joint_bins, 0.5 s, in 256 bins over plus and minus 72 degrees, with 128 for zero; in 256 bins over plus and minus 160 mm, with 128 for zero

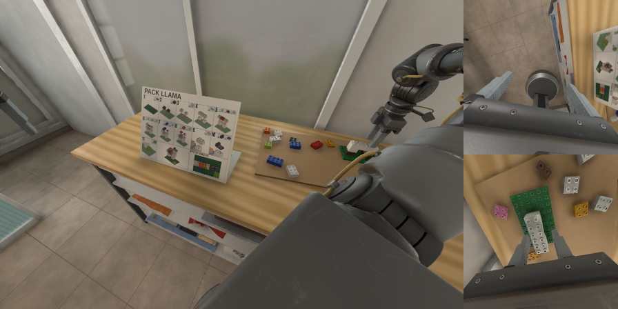R joints 21 123 -62 79 -59 37 34, 141 -804 104, 0 0 -100, -52 86 0, 44. L joints 135 -4 -146 51 -82 69 126, 609 169 302, 0 0 -100, 0 -100 0, 110. Torso joints 608. Base. Head -39 43. Camera 115 -53 489, 57 -46 -68, -63 -78 0

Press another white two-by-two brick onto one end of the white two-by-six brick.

156 139 100 144 131 118 137 111 128 127 127 127 129 129 128 255 128 128 128 128 128 128
